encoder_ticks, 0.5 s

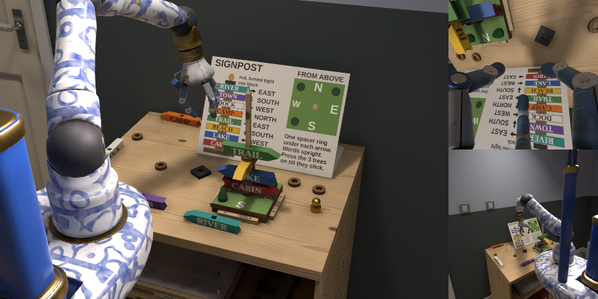R joints -32 47 -48 88 23 58 -66, 578 -46 964, 0 -24 -97, 65 74 -18, 56, tips 0 -37 147, 30 18 146, -31 18 147. Torso joints 558. Base. Camera -708 -616 1666, 80 32 -51, 37 -93 -2
1681,2579,1503,3047,2305,2706,1293,56,0,-37,147,30,18,146,-31,18,147,558,0,0,2048

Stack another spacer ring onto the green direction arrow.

1681,2584,1662,2981,2252,2677,963,56,0,-36,147,30,19,147,-31,18,147,558,0,0,2048
